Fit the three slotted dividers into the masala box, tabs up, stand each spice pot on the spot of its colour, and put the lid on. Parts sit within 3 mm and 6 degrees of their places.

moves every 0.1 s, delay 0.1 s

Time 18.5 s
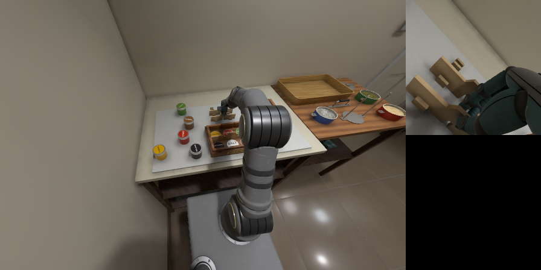C550 R526629399500600500482500598003t513529605i521545606m506545606e529552301

Rt500510497i498495498m499498498
R500498500t501512496i499494498
R500488500m499497498
R500476499500502500500t501510497
R500463493500509500500
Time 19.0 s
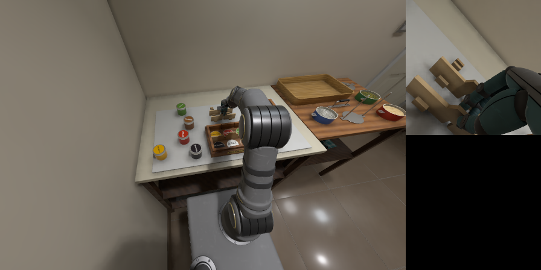C551 R526628399500600500482500598002t513531605i521545606m505545605e529551300

R500457485500517500500
R499461477500526500500
R499470472500532500500
R498480469500535500500
R498486469500537500500
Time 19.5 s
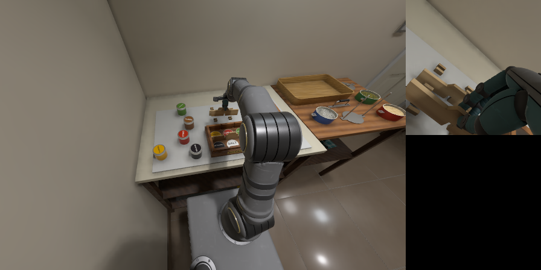C550 R526613391500600500511500599002t513531605i521544606m505546605e526546288

R499490468501537500500
R499493469501538499500
R499495469501538499500
R499496469501538499500
R499498468500537499500
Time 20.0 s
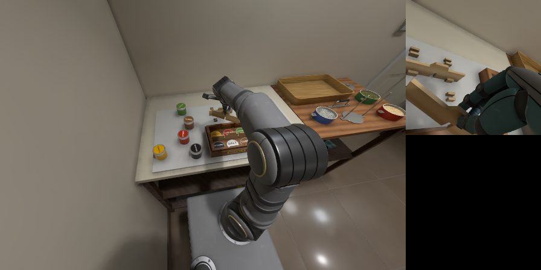C550 R525610377501600501563499577002t513531605i521544606m505546605e529545280

R498500468500537499500
R498502468500537499500
R498503468500537499500
R498505470499535500500
R498508473499531500500
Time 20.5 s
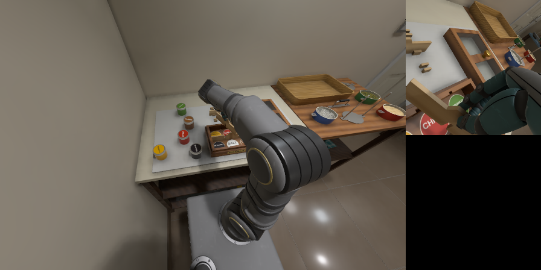C550 R525610365502600502591497541002t513531605i521544606m505546605e527545280

R498512482499522500500
R499515490
R500512496
hold
R501503500
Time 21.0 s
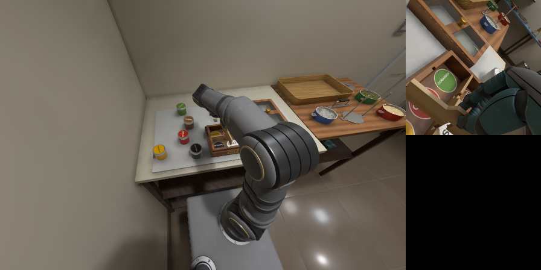C550 R524614359503600501598497518002t513531605i521544606m505546605e525545282

Ri497493498
hold
hold
hold
R500500501502502501500
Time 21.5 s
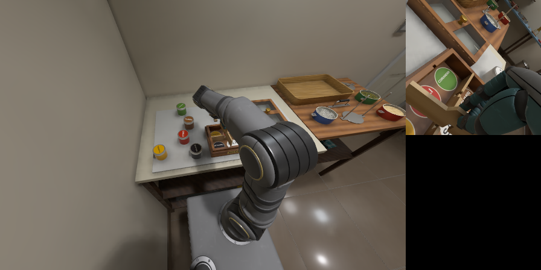C550 R525615359503600501598497518002t512530605i520544606m505546605e525545282

R501500501503505501500
R502501501505507502500
R502501501505507501500
R502501500504505501500
R501501500
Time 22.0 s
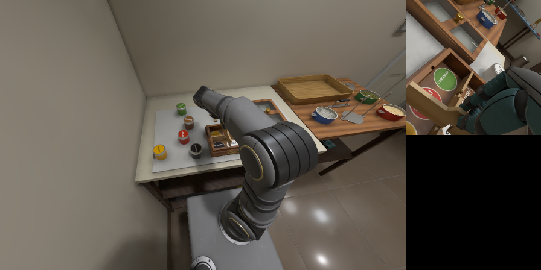C550 R525615359501600506599498510002t512530605i520544606m505546605e526545281

hold
hold
hold
R501500501499501500500
hold
hold
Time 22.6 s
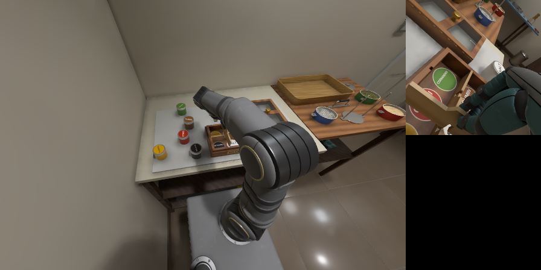C550 R525615359501600506600498508002t512530605i520544606m505546605e525545282

R501501501
hold
hold
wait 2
R500501501
R500502501
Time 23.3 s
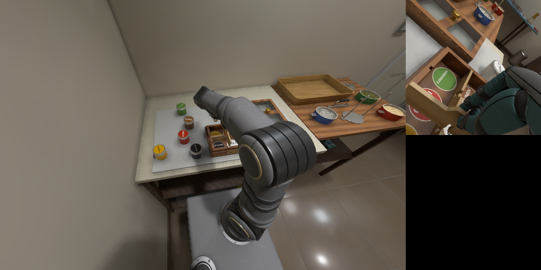C550 R525616359501600506600498508002t512530605i520544606m505546605e525545282

R500503501
R500503500
hold
hold
hold
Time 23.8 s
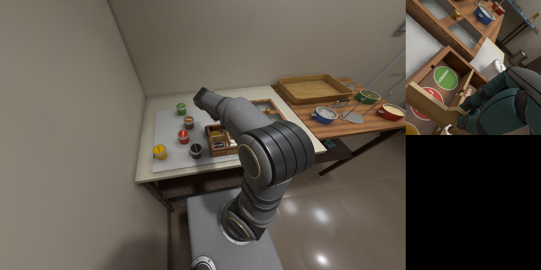C550 R525617359501600506600498508002t512530605i520544606m505546605e525545282

R501499501
hold
hold
hold
R500500500501500500500
R500501500
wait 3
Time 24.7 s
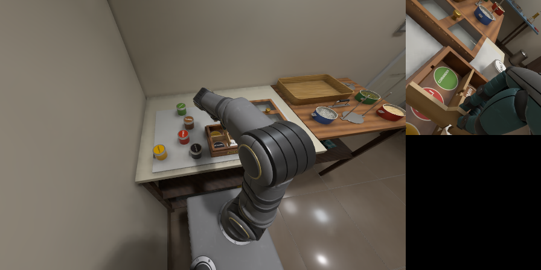C550 R525617359501600507600498508002t512530605i520544606m505546605e525545282

R501504500
R501509500
R501513500
R501516501
R501517501
R501518501500501500500
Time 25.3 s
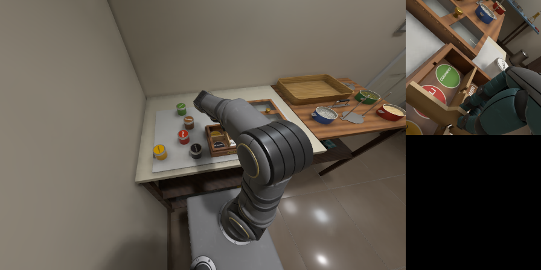C550 R525621359501600507600498508002t512530605i520544606m505546605e524546283

R500517500
R500515500t502507498i499495498m500498499
R500511500t501503500i500498500m500499500
Rt500499500i500501500m500501500
Rt500499500i500501500m500501500
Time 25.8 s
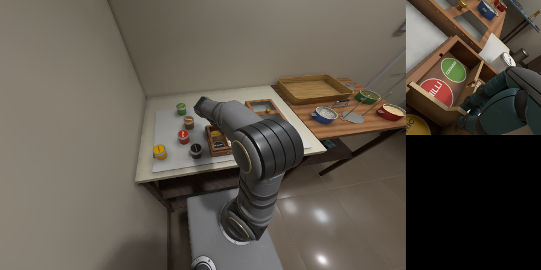C550 R525627359501600507600498508003t512529605i520544606m505546605e522546285

Rt500498500i500504501m500502500
Rt500498500i500504501m500503500
Rt500495500i500508500m500506500
Rt500494499i500510499
Rt500494499i500510499
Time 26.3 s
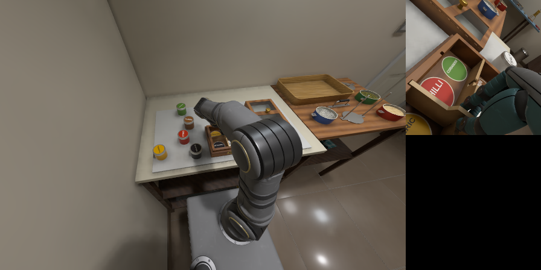C550 R525627359501600507600498508010t512527605i520548607m505550605e522546285

Rt501495499i500505499
Rt501500500i501504500
R502500501t500503500
Ri501504501
Ri501504501m501500500
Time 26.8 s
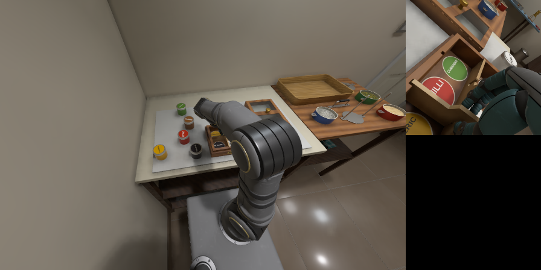C550 R525627359501600507600498508015t513524604i520552605m505553605e522546285

Ri501504501
Rm501501501
hold
R501497501i500502501
R501491501i499501501
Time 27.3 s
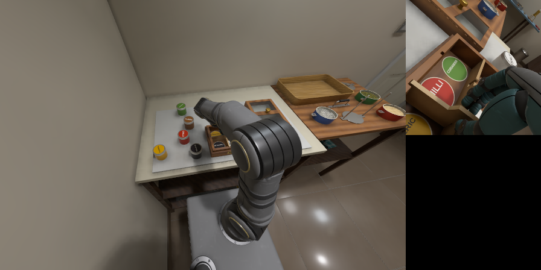C550 R525627359501600507600498508016t513525604i521555606m506553605e522546285

R500487500500499500500
R499485500499498500500i499499500m500501500
R495488499497496500500
R491493500495493501500i499498499
R489498499494492501500i499497499
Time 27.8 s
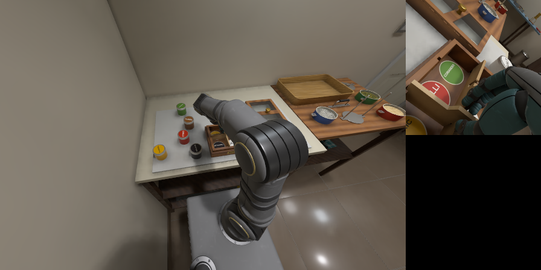C550 R523622359501600504599499513016t513525604i520554606m506554606e523546284

R492502500495493501500
R495505500i500499500m500499500
R498506500
R500505500
R500504500
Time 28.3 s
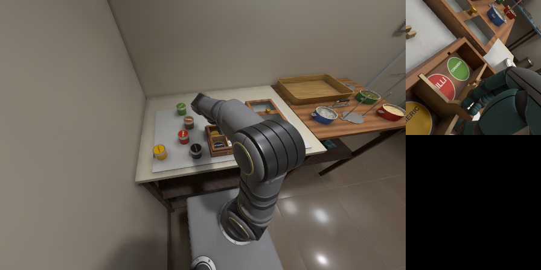C550 R521623359500600500598500517015t513525604i520553605m506553605e523546284

R500503501499500500500
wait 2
Ri501501500
R500501500
R500494500
R500488502500499501500t500497501i501504500m499504500
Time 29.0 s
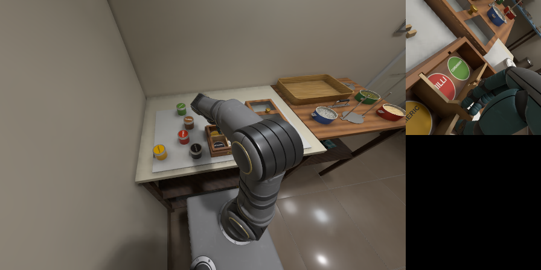C550 R521623359500600499598500518015t512525604i520553605m506553605e522546285

R501485508500493500500i500504500
R502487517500486500500m500503500
R503492528500476500500i499501500
R503496538500469500500
R503499544500463500500
